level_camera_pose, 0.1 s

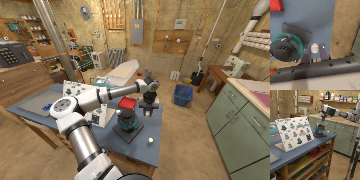R 80 455 381, 1 100 0, 99 -1 -12, 27. Base. Camera 627, 0 57 82, 100 0 0
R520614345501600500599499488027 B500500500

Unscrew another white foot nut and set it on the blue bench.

R525622342501600500583500444019
